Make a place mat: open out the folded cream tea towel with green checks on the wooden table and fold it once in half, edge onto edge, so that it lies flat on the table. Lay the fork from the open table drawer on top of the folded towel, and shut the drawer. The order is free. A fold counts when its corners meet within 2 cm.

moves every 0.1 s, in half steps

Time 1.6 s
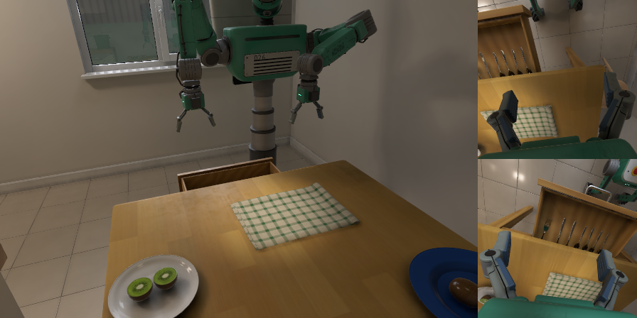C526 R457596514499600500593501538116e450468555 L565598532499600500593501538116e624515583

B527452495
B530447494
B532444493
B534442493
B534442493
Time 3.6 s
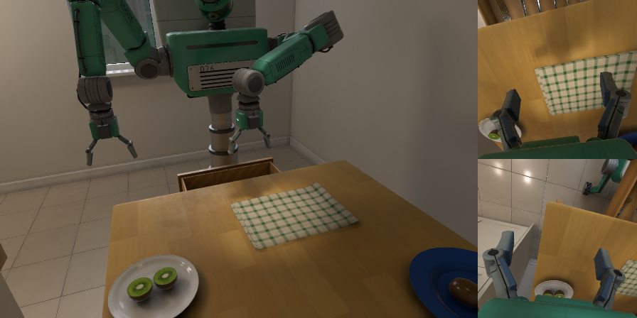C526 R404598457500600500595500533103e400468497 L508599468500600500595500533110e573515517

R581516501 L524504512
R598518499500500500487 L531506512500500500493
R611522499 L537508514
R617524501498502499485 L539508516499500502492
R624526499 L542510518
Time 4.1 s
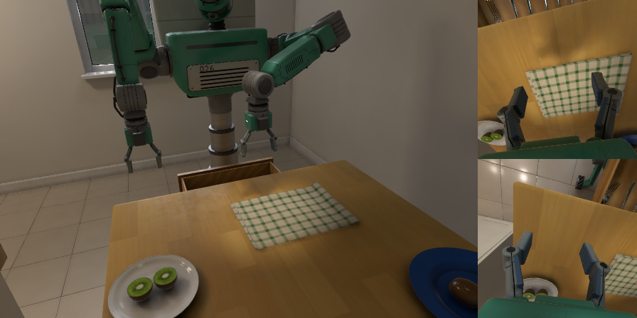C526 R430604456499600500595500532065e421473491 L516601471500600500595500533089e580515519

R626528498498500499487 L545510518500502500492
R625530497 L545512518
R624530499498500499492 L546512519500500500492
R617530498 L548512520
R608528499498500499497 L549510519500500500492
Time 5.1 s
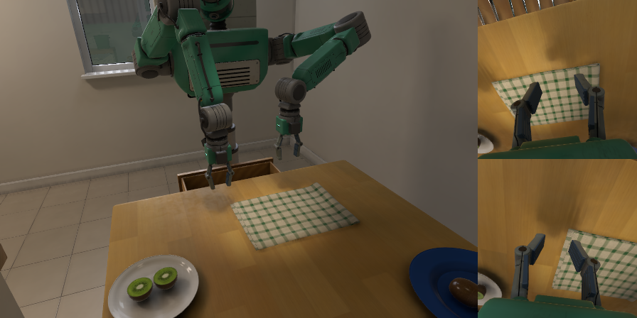C526 R486621454499600500595501532040e461493492 L541609480499600500595501531050e600517529

R564528500500502500500e527550488 L537510514500500500495
R561528500e515550481 L533508513
R555528498e511550480 L528506512500500497496
R547524499e510546485 L524504512
R541520500e508542486 L518502509500500500500
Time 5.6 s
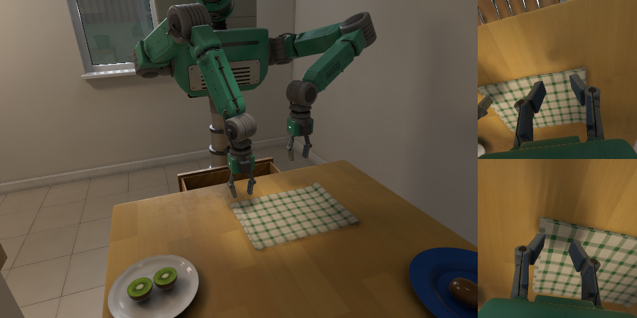C526 R502629454499600500595501531040e467505489 L550612483500600500595500531041e606517534

R530514501e505530491 L511500506
R517508501e502524491 L508500503
R504502501
hold
hold
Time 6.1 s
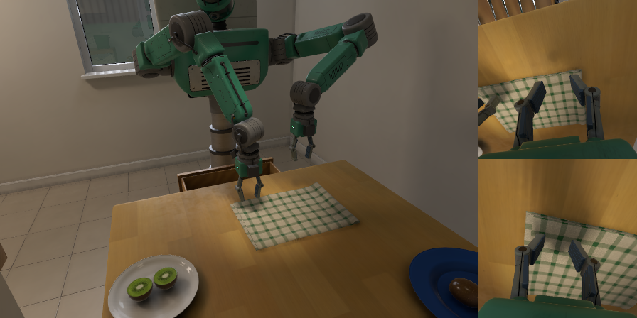C526 R506631454499600500595501531040e467509488 L553612484499600500595501531041e608518535

hold
hold
R496494502 L496494502
hold
hold
L496496502
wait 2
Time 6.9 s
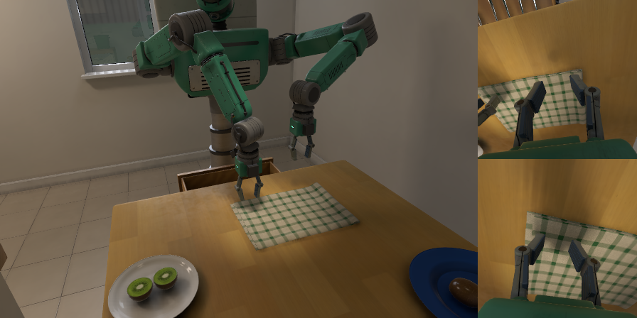C526 R506631454499600500595501531040e467509488 L552612484499600500595501531041e608518535

R498502503
R498506506
R498508506
R499508504e495514491
R499508504500500497500
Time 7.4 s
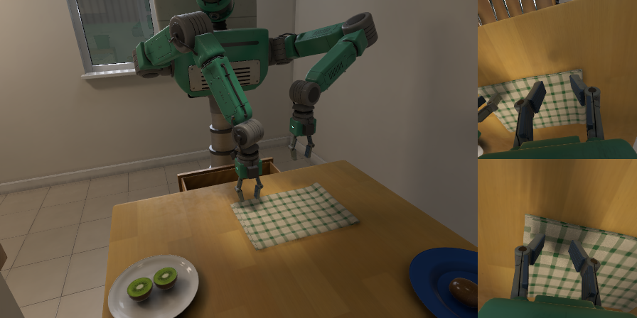C526 R506633455499600500595501531040e467510487 L552612484499600500595501531041e608517535

R498508506
R496508505
R498508503500502500500
R498508503
R499508502
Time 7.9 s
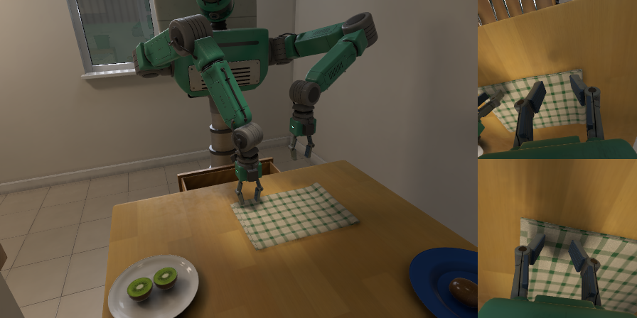C526 R506636455500600500595500530040e467512486 L552612484499600500595501531041e608517535

R499508502
R499508502
R499510502
R497496500
hold
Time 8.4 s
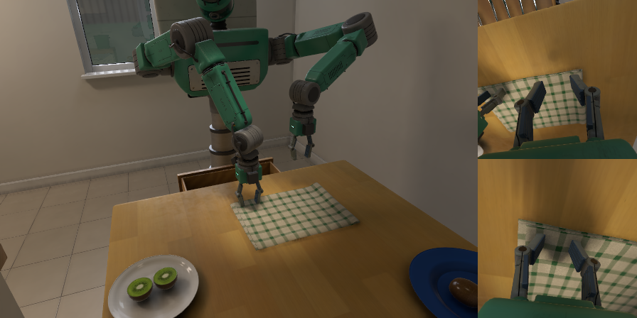C526 R506638455500600500595500530040e468514486 L552612484499600500595501531041e608517535

R499500502
hold
hold
hold
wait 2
R499500502500500500490
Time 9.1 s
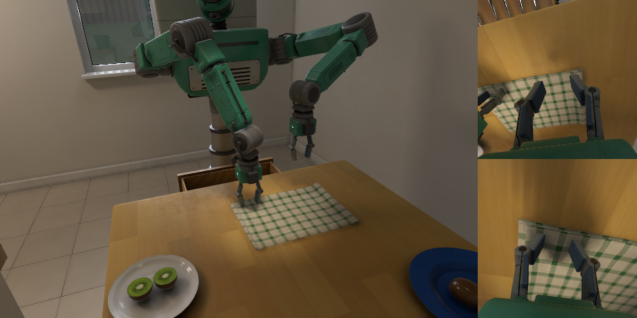C526 R506638455500600500595500530040e468514486 L552612484499600500595501531041e608518535

Re490510490
R499500502501500498490
R499500502501500498490
R500498503500500500490
R502500504500498500490
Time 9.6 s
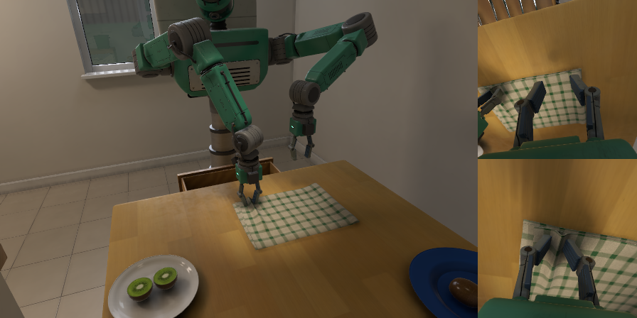C526 R507638456500600500595499530021e467514485 L552612484499600500595501531041e608517535

R500500503500500500490
R499500502500500500492
R499498502500500500495
R499498502
hold
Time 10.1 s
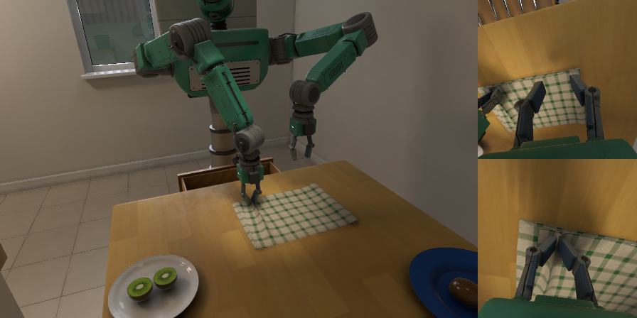C526 R508638456500600500595500531004e467515485 L552612484499600500595501531041e608517535

hold
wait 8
R505482491
R511464480496500499500
R520452465491498498500
R529450457490498497500e489496494
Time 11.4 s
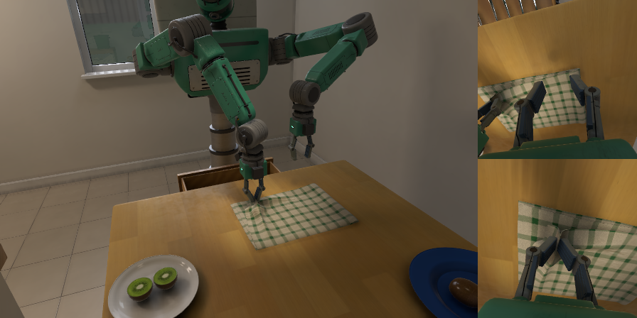C526 R511631450501600496595500531004e467512486 L552612484499600500595501531041e608517535

R538458443488500496500e493514489
R543472430484500495500e502532491
R550482425479500494500e509546492
R551490426478500493500e512558492
R545504434478500493500
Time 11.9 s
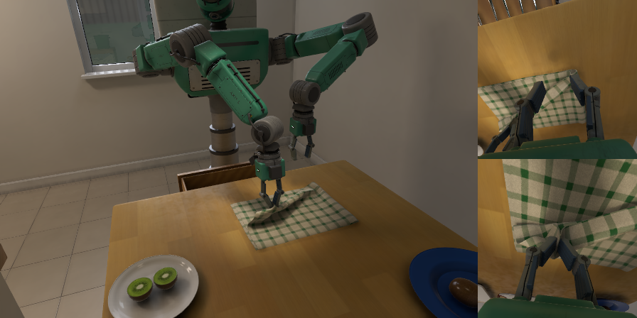C526 R524626431506598481595501531004e467519484 L552612484499600500595501531041e608517535

R536522445481500492536
R524524460485500493500
R514518476488500496500
R504504488
R498494496 L496496502
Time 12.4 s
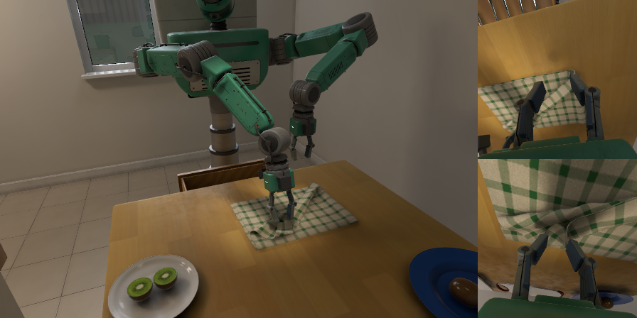C526 R529631423509595471595500531040e471530485 L552612484499600500595501531041e608518535

R494486498 L488498498
R488480498 L478502493500500500497
R476462501503500500500e477474484 L461506484
R458446505509500502500e465454480 L446510478500500500496
R438440507513500503500e455442479 L433512472
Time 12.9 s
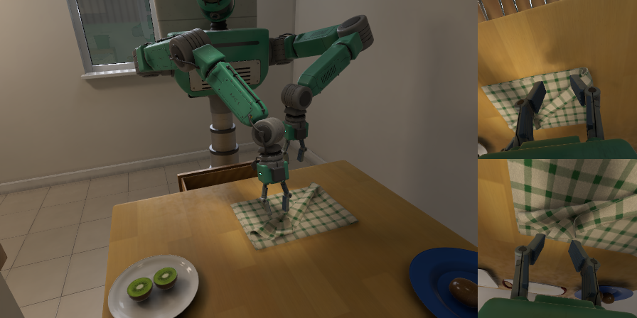C526 R523622423508596475595500531040e466522483 L543614480499600500595501531038e602519530

R426446513516500505500e448446479 L425516469
R415468517516500505500 L421518465
R406488522513500506500 L419518461498500499497
R391500528512500504500 L417520462
R381502533512500504500 L421520465
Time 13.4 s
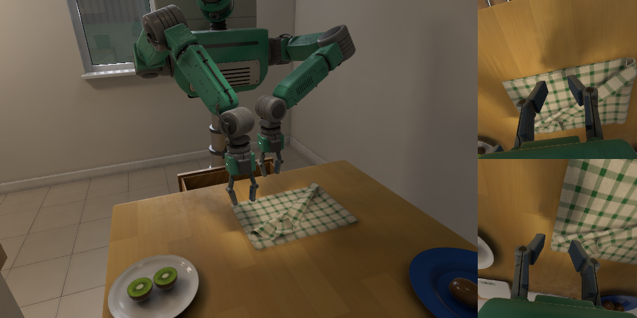C526 R498617428504599486595500531040e452506479 L523620470500600500595500531034e583526518

R372502539513500503500 L429518467
R369502539512500504500 L438518469
R374504540512500504500e418476484 L448520472
R381504541512500504500 L454522474
R395504536509500505500 L458524472
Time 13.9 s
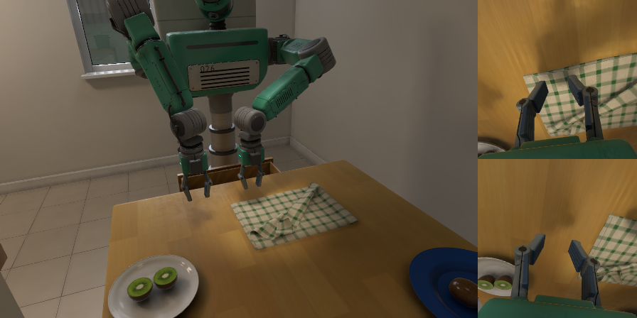C526 R465619438502600497595499531040e431496476 L507626461500600500595500531034e567534512

R411502531508500503500 L460524470
R437500524 L467522471
R459498516503500502500 L472520475
R481498508 L479514481
L487508490
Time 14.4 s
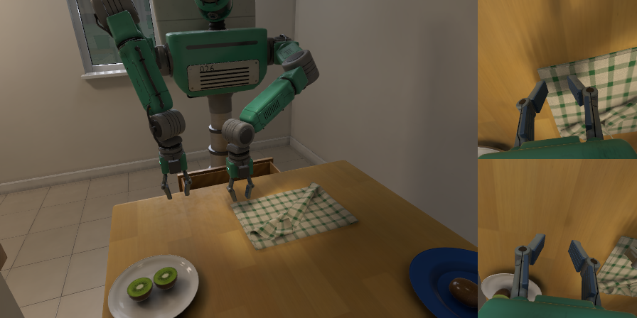C526 R452620442500600500595500531040e422493476 L499632454500600500595500531034e554543511

L495502496
L500498500500500500500
hold
hold
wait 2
R503496502 L503498505
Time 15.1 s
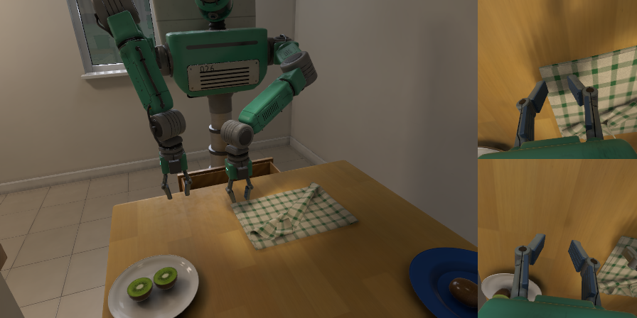C526 R453619442500600500595500531040e422493476 L499632453500600500595500531034e552544511

R505496504 L505498504
hold
hold
hold
L499504504
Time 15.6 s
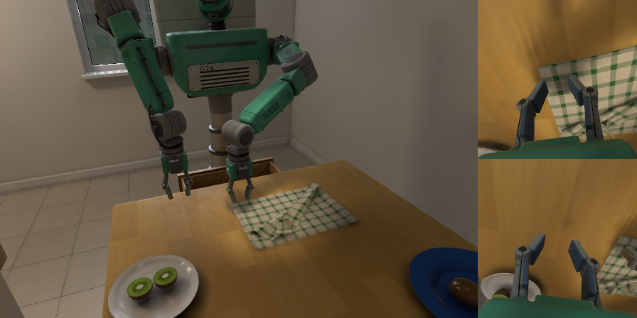C526 R453619442500600500595500531040e422493476 L499632453500600500595500531034e553544511

L498512503498502499500
L496518502
L496518502500504500500
L498516503
L500510503
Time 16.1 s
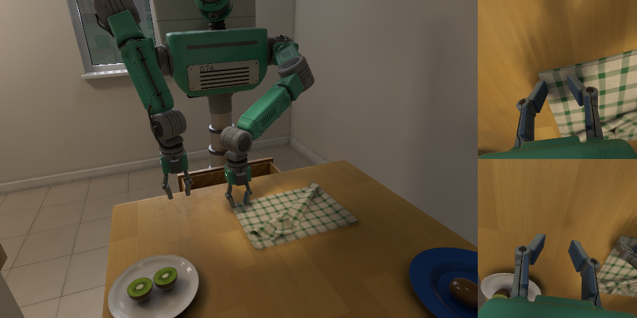C526 R453619442500600500595500531040e422493476 L498638453500600500596500529034e550548511

L502504504
L502500504497500500486
hold
L505500504500500500490
L505500504500498500490
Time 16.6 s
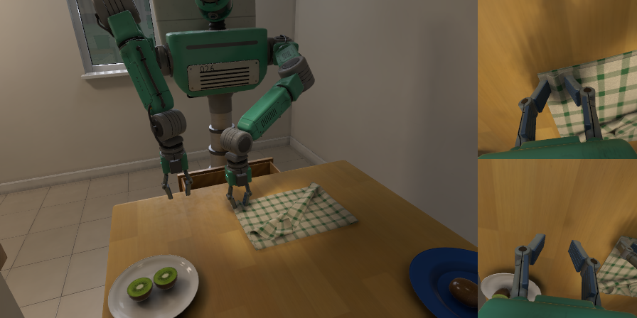C526 R453619442500600500595500531040e422493476 L498638453501600500596500529020e551548511

L505498504500498500490
L505500504500500500490
L505500504500500500490
L505500504500500500490
L502500504499500502493
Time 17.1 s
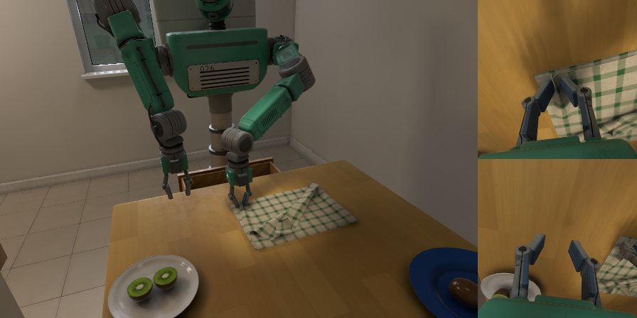C526 R453619442500600500595500531040e422493476 L499638454501600500596499529013e551548511

L500498503499500502493
L500498503500500500493
hold
L500498503500500500495
hold
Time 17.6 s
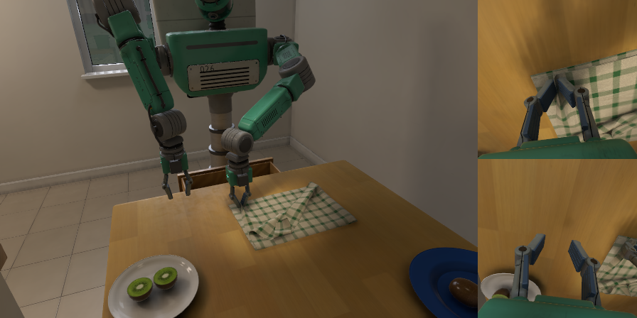C526 R453619442500600500595500531040e422493476 L499638453501600500596499529004e551548511

hold
hold
hold
hold
L512482507
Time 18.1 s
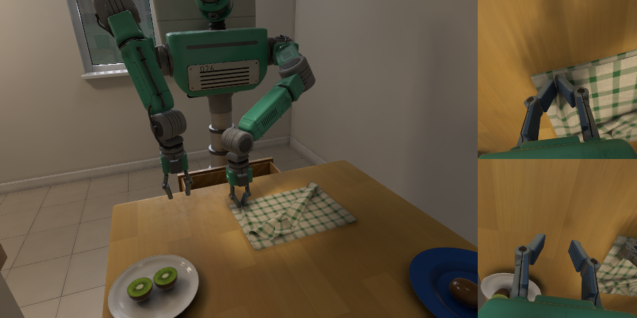C526 R453619442500600500595500531040e422493476 L499638454501600500596499529003e551548511

L527466511500498503500
L542448515
R505496504 L551440520502498501500
R514498508 L558438520500498500500
R527502511500500500497 L565440524
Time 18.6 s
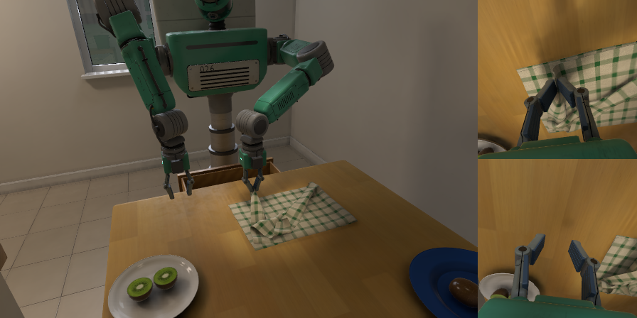C526 R455620443500600500595500531040e423493476 L511625458499600499595501531003e566537512

R549506516 L576440527
R569508522500500500496 L586438530e576446527
R586510527 L595438532
R593512528 L596438533
R596514528e563532504 L595440532
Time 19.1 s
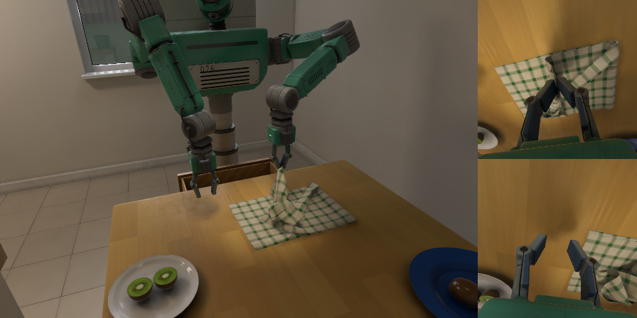C526 R475623448500600500595500531036e438496478 L535609465499600499595501531003e588522521

R591516527e560536505 L589444530
R581516524e556536506 L577452528
R571516520e551534507 L565460524
R560520515500500500497e543538504 L548470517
R550524511e536542500 L530478511
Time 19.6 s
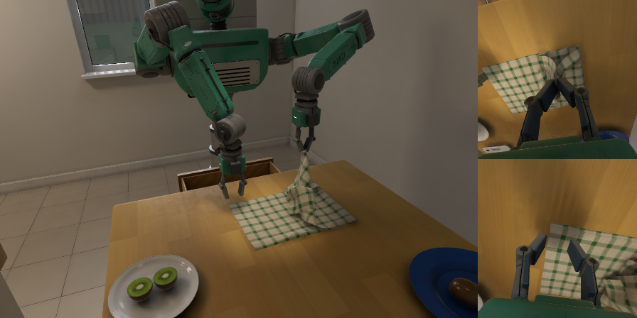C526 R495629453499600500595501531036e453504480 L552599471499600499595501531003e603515532

R537524509 L512488504
R525518504
R512508502
hold
hold
hold
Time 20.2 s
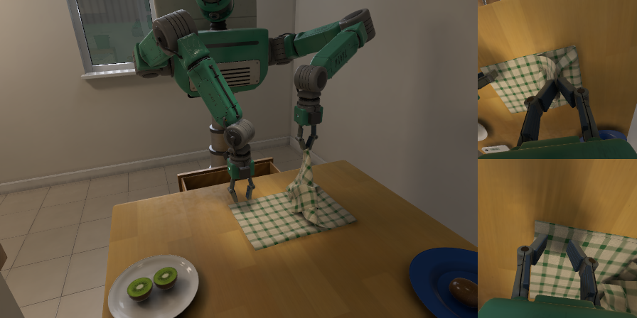C526 R500633454500600500595500531033e457509480 L553598471499600500595501531003e604514533

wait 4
R494498501 L496498502
hold
hold
L496496502
hold
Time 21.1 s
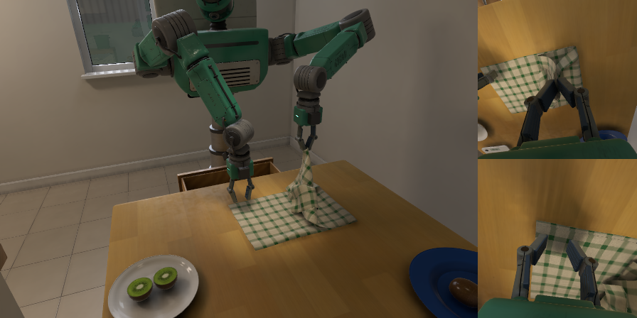C526 R500633454500600500595500531033e457509480 L553598471499600500595501531003e604514533

hold
R496504499
R494512498498498499500
R491518498
R492518497
R494516498
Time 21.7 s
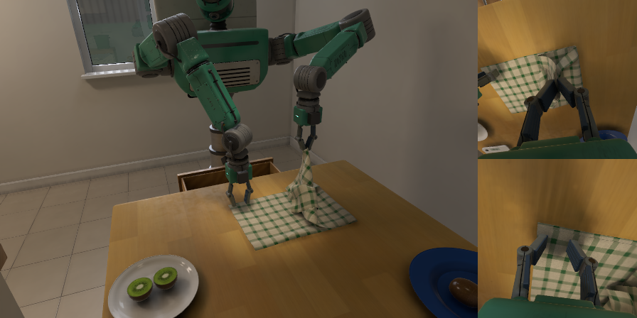C526 R499637453500600500595500532033e457512479 L553598471499600500595501531003e604514533

R496512499
R497506500
R499500502500500500490
R499500502500500500490
R500500503500500500490
hold
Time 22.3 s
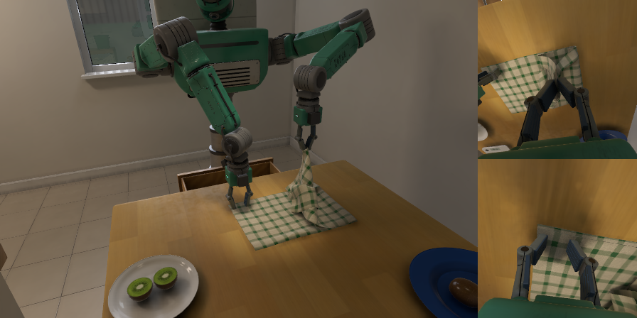C526 R499638453500600500595500532033e458514479 L553598471499600500595501531003e604514533

R500500503
R500500503501500498490
R502500504501500498490
R500500503500500500490
R500500503498500499490
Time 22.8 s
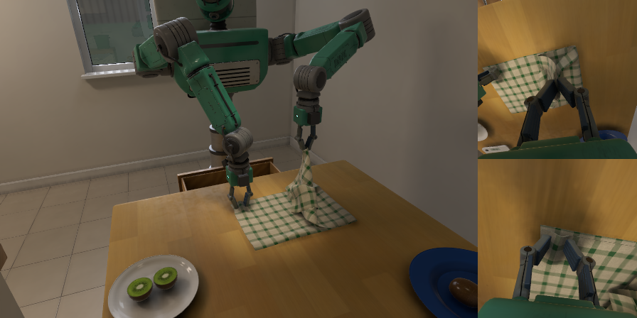C526 R499638453500600500595500532022e458514479 L553598471499600500595501531003e604514533

hold
R498500503500500500493
R498500503500500500493
R498500503500500500493
hold
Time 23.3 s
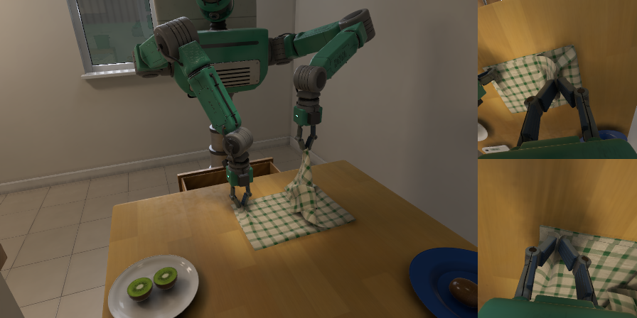C526 R499639453500600500595500532004e458514479 L553598471499600500595501531003e604514533

hold
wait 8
R497498500500500500503
hold
hold
hold
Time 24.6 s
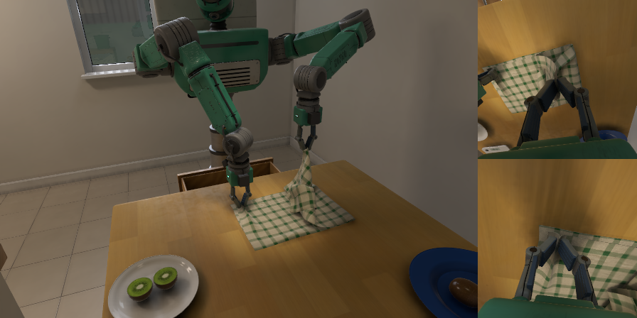C526 R499639453500600500595500532005e458514479 L553598471499600500595501531003e604514533

hold
hold
R498500503500500500495
hold
hold
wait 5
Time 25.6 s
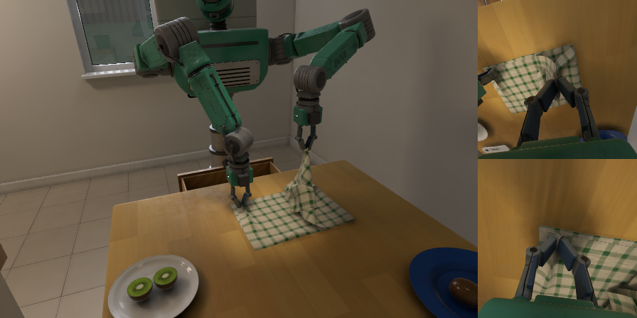C526 R499639453500600500595500532004e458514479 L553598471499600500595501531003e604514533

hold
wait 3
Re489514488
Re473518479
Re464522474
Re458526472
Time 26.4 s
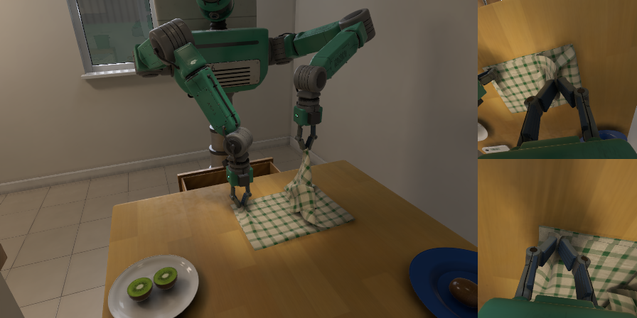C526 R499639453500600500595500532004e454516477 L553598471499600500595501531003e604514533

Re454530471
Re456534472
Re454536474
R494490501498500499500 L505494504
R490478497497500498500e476498491 L513488506498500499500
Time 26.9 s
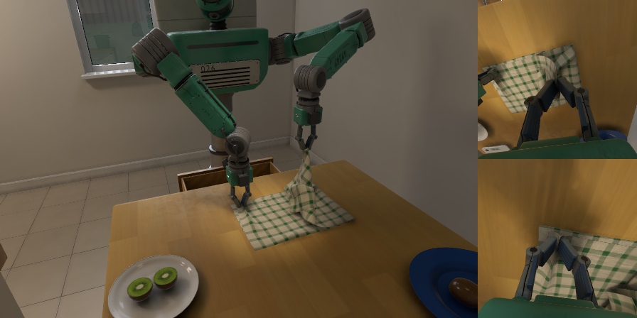C526 R499638453500600499595500532004e444521471 L553598471499600500595501531003e605514533

R483454492494500498500 L530480511494500498500
R476432488492500497500 L543472514491500495500
R468410485488500496500 L556462516488500496500
R464400484485500496500e456418516 L565456518487498494500
R461390482484502495500e447416522 L570450518485498493500
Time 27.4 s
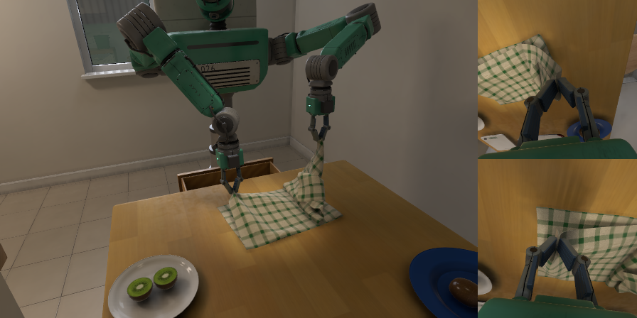C526 R492620449504599490595500532004e435503473 L566591475502600491595501531003e614509544

R462386480484502495500 L572448516483500492500
R462384480484500495500 L567446512482500493500
R465388480484500495500e446430536 L559444509482500493500
R469390478481500495500e447438537 L553438504483500492500
R474390474479500494500 L548430497482500491500
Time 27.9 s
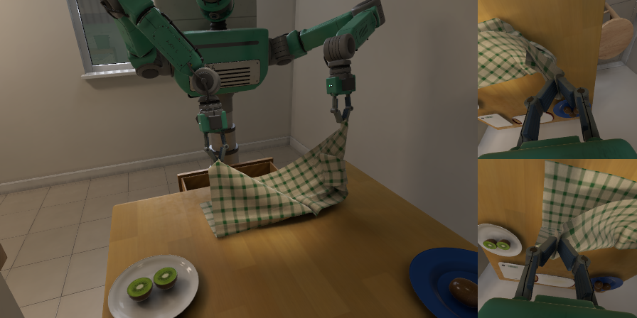C526 R484590444509596474595500532004e421481484 L584577477508596475595500531003e623504561

R478380470478500493500 L547416489479500491500
R483372463478500493500e451452545 L551404484476500491500
R486364456475500493500e451462543 L554392477473500492500
R489362450472500490500e448472533 L554388471472500490500
R491364444470500489500e459478529 L553388466470500489500
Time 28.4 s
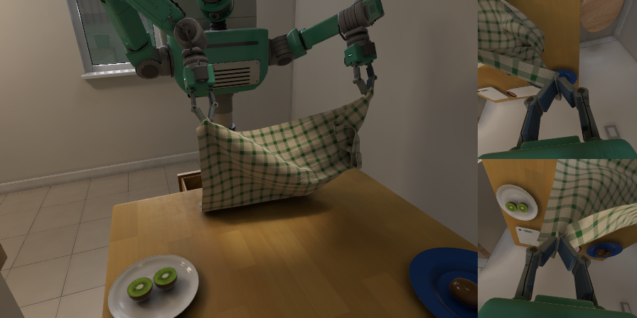C526 R480556433516587454595500532004e407468496 L598552472515588454595500531003e627500573

R493370441470500489500e474482526 L552390460470500489500
R497386439472502490500e488486521 L549402457470498489500
R501400437472502490500e500490513 L545412454470498489500
R504424437472500490500e511494506 L540432450472500490500
R505448440472500490500e520498501 L532452447473500492500
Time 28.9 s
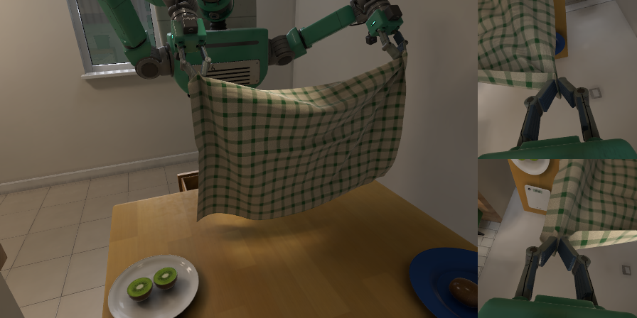C526 R480528417523571434595500532004e403464502 L611528460522571434595500532003e626497576

R509472438473500492500e532504492 L528474443473500492500
R511488435475500493500e541508484 L525488436475500490500
R517496427476500491500e548516475 L526496429475500490500
R521498419475500490500e551526464 L527498422473500492500
R522502418476500491500e548536456 L527500422476500491500
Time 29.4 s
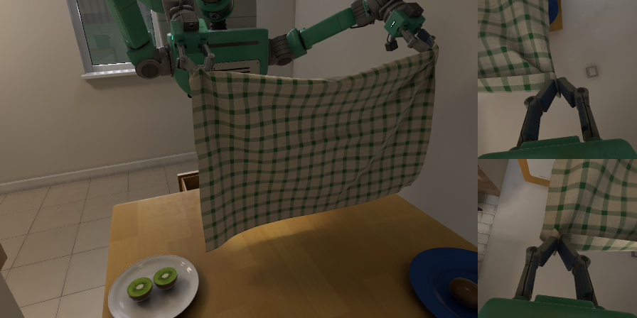C526 R485525397527553419595500532004e413467498 L620524442527553419595500532003e625500568

R522500421476500491500e540546450 L525500423478500493500
R520500429481500492500 L522500431479500494500
R517502440484500495500 L519502441484500495500
R513514452488500496500 L515514453488500496500
R510530462491500495500 L510530462492500497500
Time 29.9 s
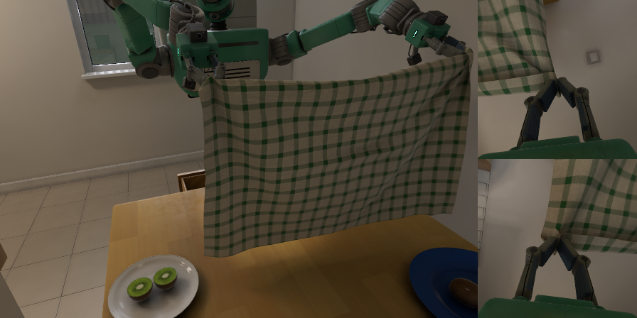C526 R491527379529538412595500532004e420477487 L626526424529538412595500531003e621505557

R506548469492500497500 L508548471494500498500
R505562478 L505562478494500498500e500548472
R499568494500500500500 L499566494498500499500e507548482
R494562511504500501500 L493562512504500501500
R488560528509500502500 L489558530510500503500
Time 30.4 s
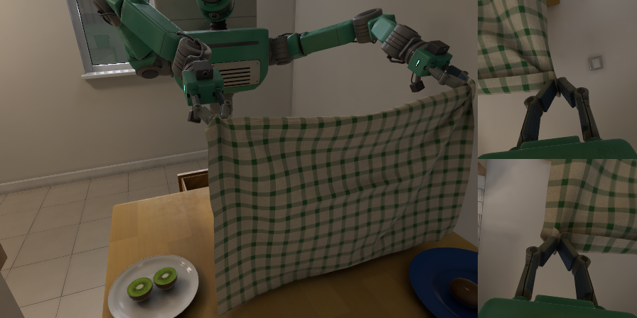C526 R492543375529536412595500532004e420488478 L628542419529536412595500531003e622514552

R482562542515500504500 L485562542515500504500
R481566549519500505500 L483564548518500507500
R480566551521500506500 L480566551521500506500
R479572555521500506500 L479568555521500506500e513514516
R478574559519500508500 L478572559521500506500
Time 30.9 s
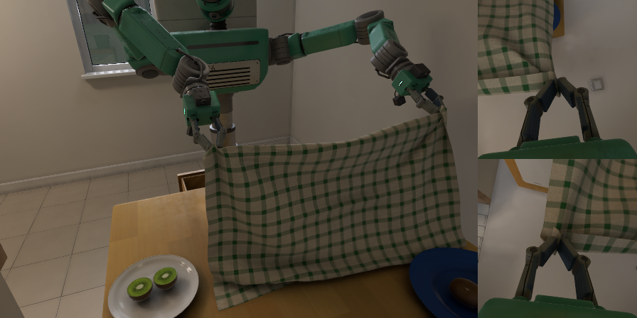C526 R488561387527551418595499532004e417488478 L624561432527551418595500531003e626516558

R475580567522500507500 L476578568522500507500
R473582576525500507500e503502500 L473580576522500507500
R470584583525500507500e504502498 L470582583525500507500
R467586589525500510500 L469586590527500508500
R466588593528500510500 L466586593528500510500
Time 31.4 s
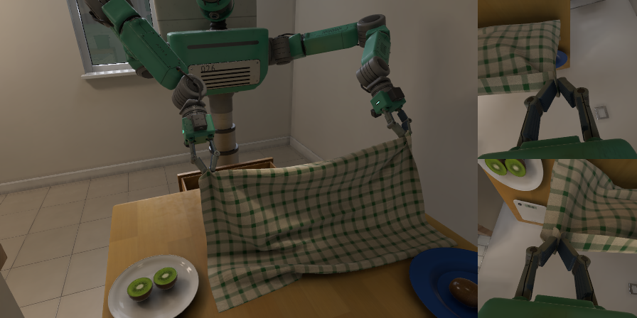C526 R481584407523569431595500532004e415488478 L617583452523569431595500531003e631520566

R467590596528500510500 L467588596528500510500e513518523
R466588598529500508500 L466586598529500508500e512524520
R464584597529500508500 L466584598531500509500
R466578593528500510500 L466578593529500508500
R468576592528500510500 L468574592528500510500
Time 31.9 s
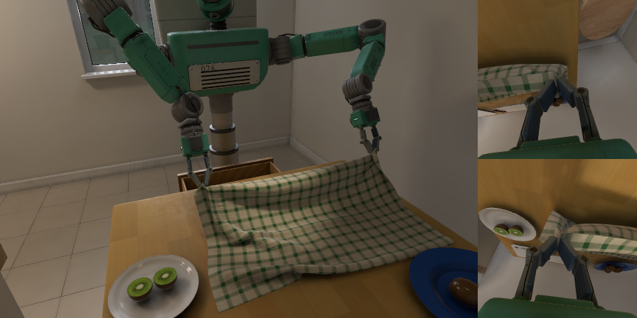C526 R473607432517586451595500532004e415492475 L609606477516586451595500531003e634524573

R469570588528500510500e529516492 L469568588528500510500
R471562582527500508500e538512497 L472562580527500508500
R473556578527500508500e538514497 L475556577527500508500
R473554576527500508500e535518495 L475554577528500510500
R473552576528500510500e538520494 L473550576528500510500
